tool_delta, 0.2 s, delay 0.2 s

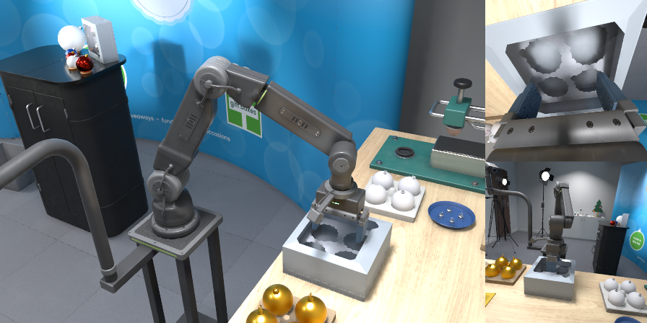R 181 688 847, 0 100 0, -86 0 51, 94. Camera 790, -3 51 86, 100 6 0

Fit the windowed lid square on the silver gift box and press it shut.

R499500431501500500500
